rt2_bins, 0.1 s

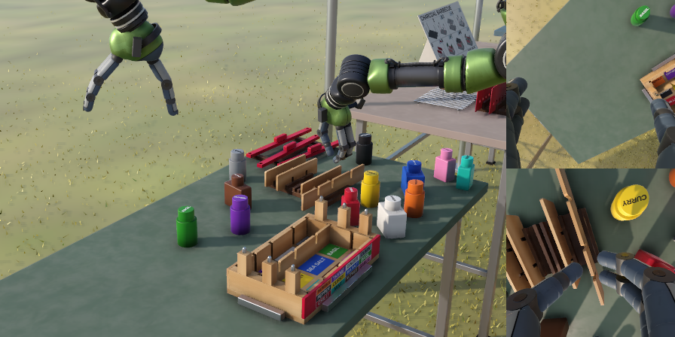R 396 -364 917, -4 -16 -99, -71 70 -8, 16, tips 0 -17 146, 12 16 146, -12 16 146. L 736 88 1164, 17 -2 -99, -92 -36 -15, 126, tips 0 75 145, 12 -74 147, -12 -74 147. Base. Camera 310 1200 1529, 17 -91 -39, -98 -18 -1

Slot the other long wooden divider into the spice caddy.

0 127 122 124 129 129 137 223 128 128 128 128 128 128 128 128 128 128 128 128 128 128 128 0 128 128 128 128 128 128 128 128 128 128 128 128
